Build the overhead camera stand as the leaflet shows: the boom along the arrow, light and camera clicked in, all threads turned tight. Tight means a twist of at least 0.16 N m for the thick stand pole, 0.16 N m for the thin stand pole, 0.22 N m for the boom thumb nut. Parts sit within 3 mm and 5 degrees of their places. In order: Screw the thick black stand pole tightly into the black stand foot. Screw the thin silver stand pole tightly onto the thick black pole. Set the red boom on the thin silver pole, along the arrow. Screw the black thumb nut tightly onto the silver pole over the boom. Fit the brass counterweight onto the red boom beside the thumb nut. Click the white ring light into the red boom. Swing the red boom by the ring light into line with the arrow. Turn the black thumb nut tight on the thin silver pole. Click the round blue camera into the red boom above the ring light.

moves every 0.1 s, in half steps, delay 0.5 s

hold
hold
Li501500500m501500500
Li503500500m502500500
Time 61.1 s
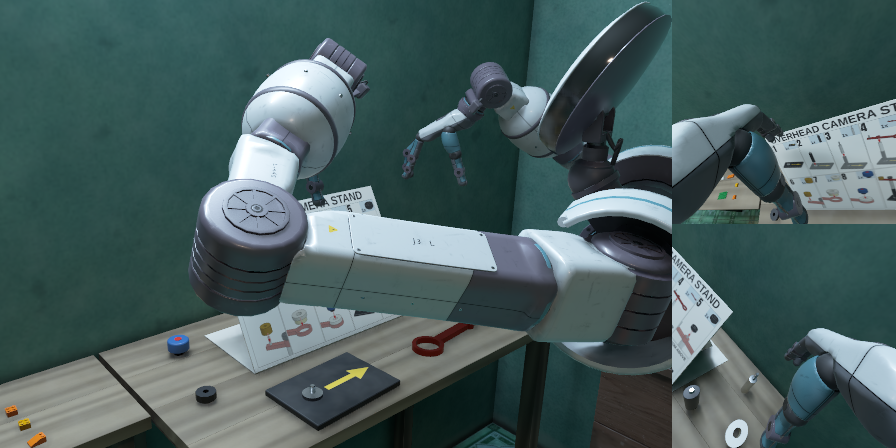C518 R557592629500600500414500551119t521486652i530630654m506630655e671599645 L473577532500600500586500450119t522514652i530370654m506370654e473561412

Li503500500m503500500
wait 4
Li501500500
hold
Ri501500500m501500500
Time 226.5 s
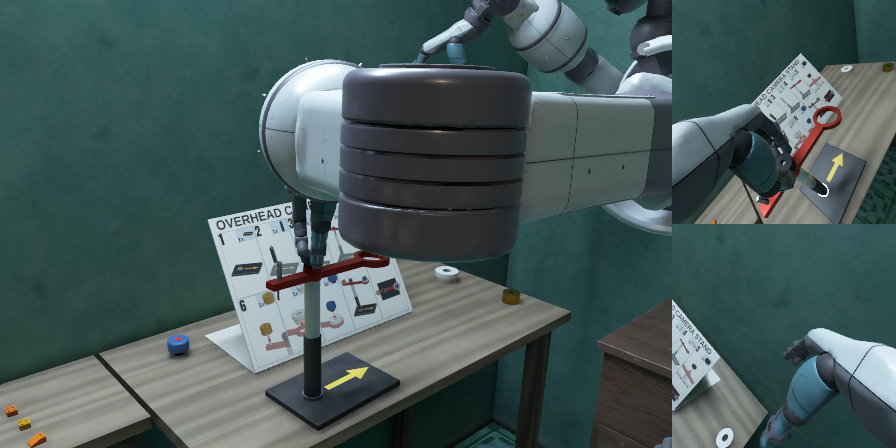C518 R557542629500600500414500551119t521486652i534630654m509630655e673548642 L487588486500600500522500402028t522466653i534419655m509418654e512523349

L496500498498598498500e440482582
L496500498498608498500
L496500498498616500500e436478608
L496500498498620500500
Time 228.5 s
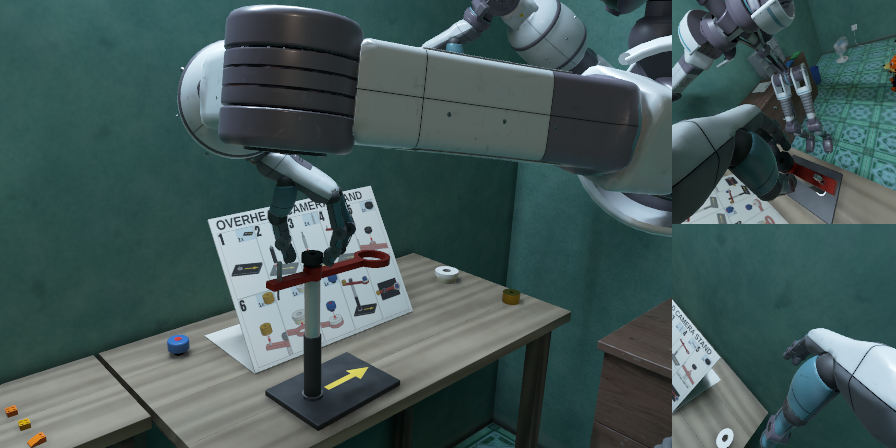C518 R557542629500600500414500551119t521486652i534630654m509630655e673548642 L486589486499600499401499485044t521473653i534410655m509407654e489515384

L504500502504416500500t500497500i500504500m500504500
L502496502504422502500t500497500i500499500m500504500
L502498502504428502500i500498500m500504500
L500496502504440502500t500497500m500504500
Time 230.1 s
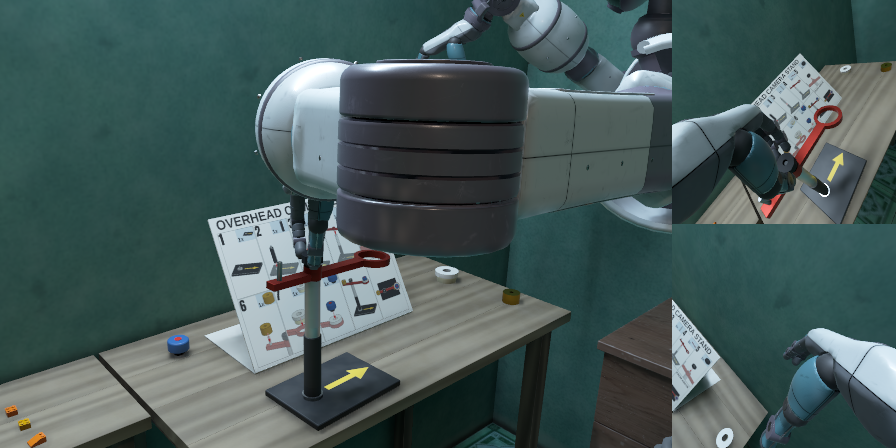C518 R557542630500600500414500551119t521486652i534630654m509630655e674547642 L487588486500600500520500402032t521469653i534412654m509420654e512522349

L502502506498600498500t499488497m500506498
L502500508498608498500t499487497i500504499e434486598
L502500508498616498500t499486497i500506499m500508498e434482610
L504500508498620500500t499485496e438478618
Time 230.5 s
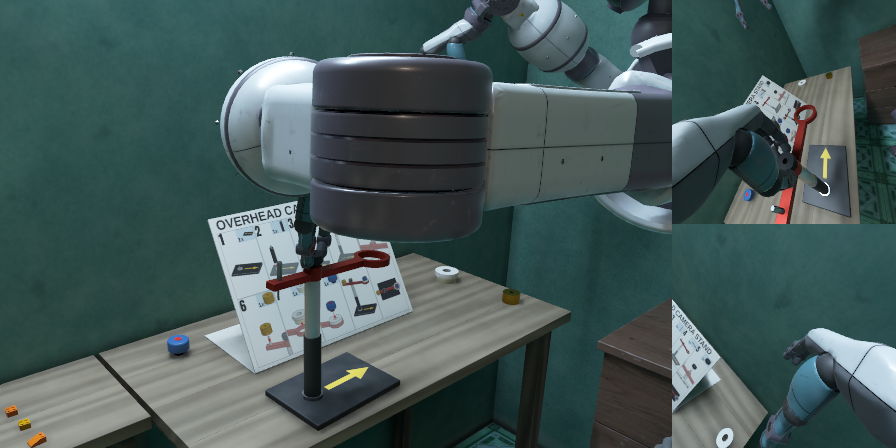C518 R557542629500600500414500551119t521486652i534630654m509630655e674547642 L486589486500600500473500404027t523465653i533416654m509421654e508522354

L506500506498620500500e446484616
L506500506496620500500t499491498i499503499m500504498e454484614
L506500504496620500500t500498500i499500500m500500499
L506500504496604502500t499500500i500499500m500499500e474486584
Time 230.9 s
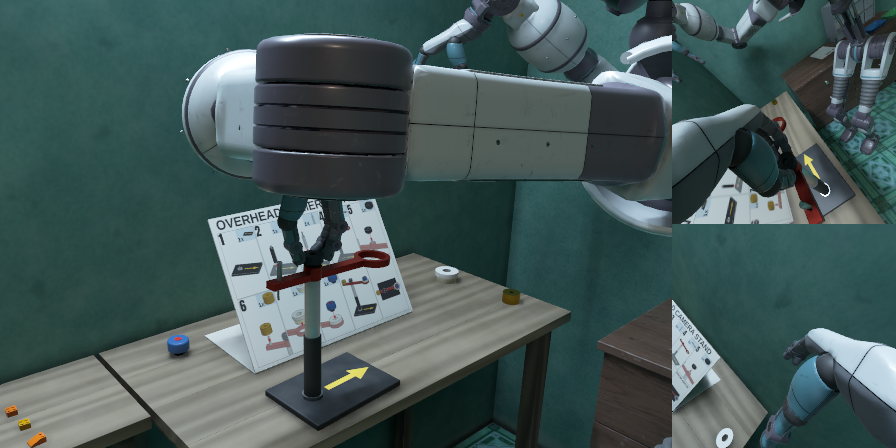C518 R557542629500600500414500551119t521486652i534630654m509630655e673548642 L486589487500600501416500445026t523465653i533416654m509422654e496519369

L504500502496560502500t499501500m500499500
L502498500496504502500i500499500m500498501
L498500496498440502500t499501499m500498500e510506464
L496502494500398502500t499504500i500497500m500495500e524508424
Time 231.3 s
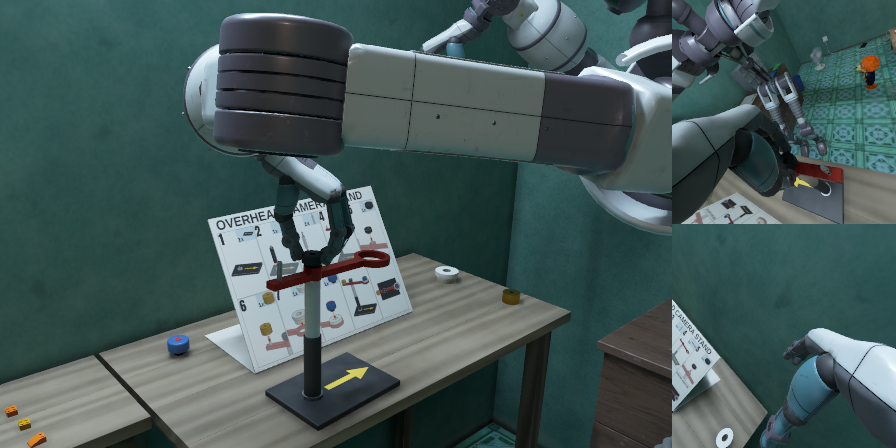C518 R557542629500600500414500551119t521486652i534630654m509630655e673548642 L487589488500600502404500526026t524465653i533416654m509422654e486516391

L496502492500380500500t499509500i500492500m500489500
L498496492500378500500t499510500i500493500e546512388
L500500492502378500500t499505500i500497500e556516380
L500498496502380502500e564514380
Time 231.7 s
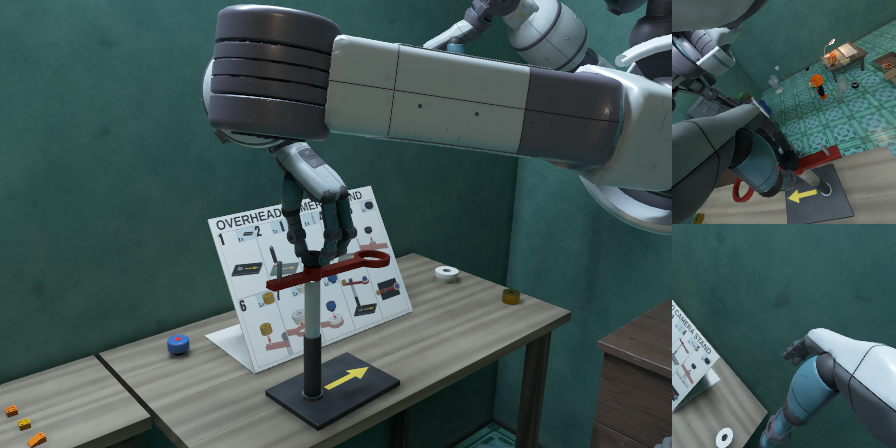C518 R557542630500600500414500551119t521486652i534630654m509630655e673548642 L488589489500600500415500553030t523467653i534414654m509421654e483515401

L502502496502382500500t500499500i500502500m500499500
L500496498504390500500t500495500i500502500m500503500e566516400
L500500498504400500500t500494500i500504500m500505500
L502498500504412502500i500504500
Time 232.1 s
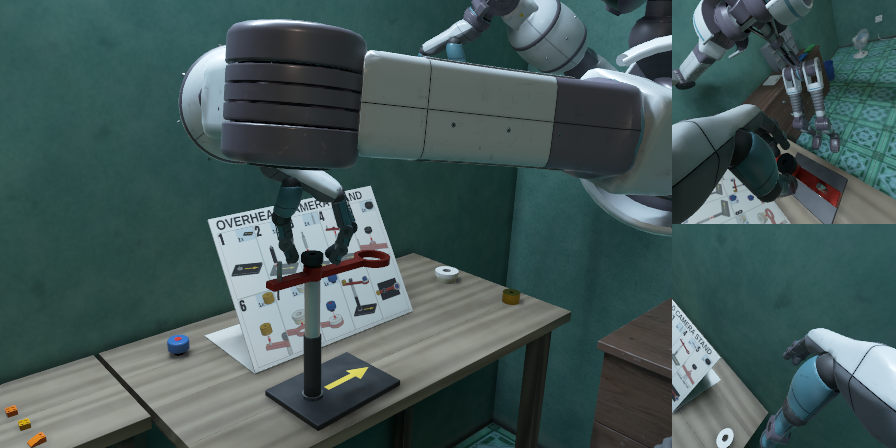C518 R557542629500600500414500551119t521486652i534630654m509630655e673548642 L487589487500600499404499473047t522476653i533407654m509410654e489517384

L502498500502420502500t500496500i500504500m500505500e544510448
L502500500502428502500t500497500i500504500m500505500
L500498502502432502500t500496500i500504500m500505500
L502502500502442502500t500496500i500504500m500505500
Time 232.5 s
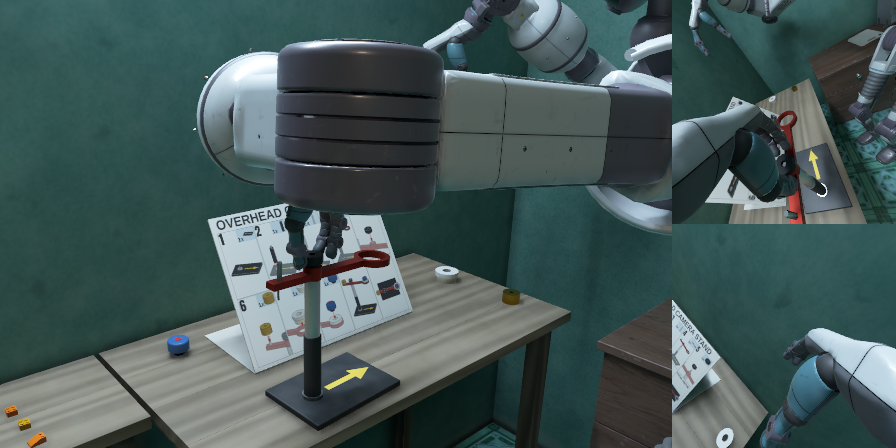C518 R557542629500600500414500551119t521486652i534630654m509630655e674548642 L487589487500600499452499412044t521474653i533409654m509411654e501520362

L500498502502466502500t500499500i500504500m501500500
Lt500501500i500504500
Li500504500m500500499
Li500504500
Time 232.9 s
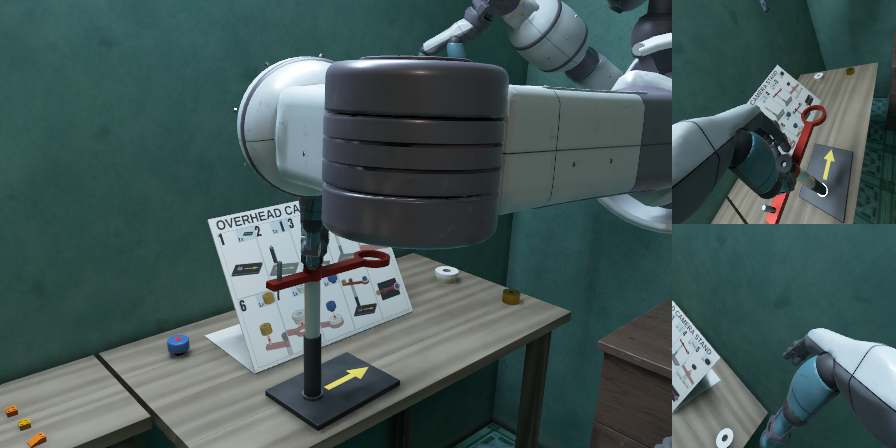C518 R557542629500600500414500551119t521486652i534630654m509630655e674547642 L488589487501600499505499400033t522469653i533414654m509417654e510522352

L500500498500510500500i500504500
Re500500502 L500500498500534500500i500505500e494492506
L500500500500558500500t501497500i500501500
L500500500500570500500t501492499i499502499m500503499
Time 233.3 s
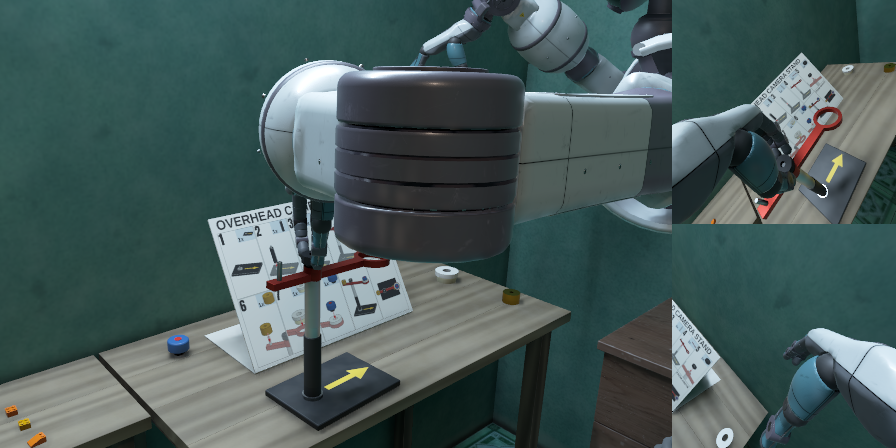C518 R557542629500600500414500551119t521486652i534630654m509630655e674547642 L488589487500600500526500403031t521469653i533419654m510417655e512523350

L500500500500576500500t501488497i499504498m499505498
L498500498500580498500t500484496i499508497m499507498e460486548
Re498506500 L498500500500588498500t500484496
L498500502498598498500i499509497m500507498
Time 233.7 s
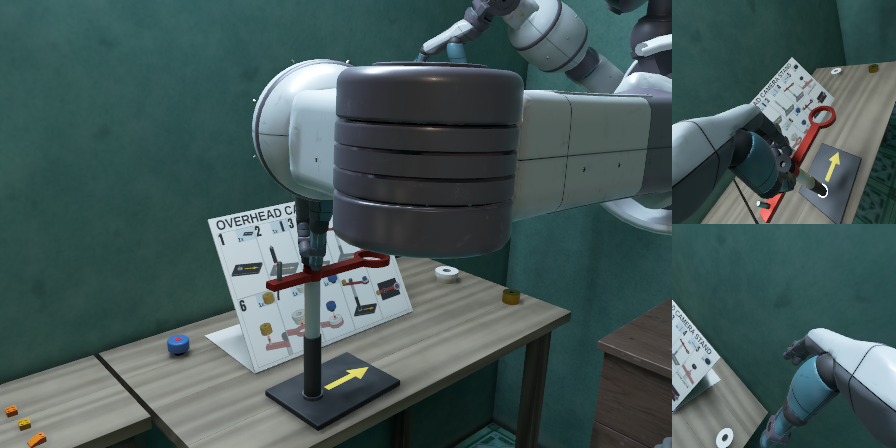C518 R557542629500600500414500551119t521486652i534630654m509630655e674547642 L488589487500600500511500401029t521469653i534423655m509417654e511523350

L498500502498608498500e434484598
L498500502498616498500t499484496i499509498
L498500500498622498500e438478614
L498500502498624500500
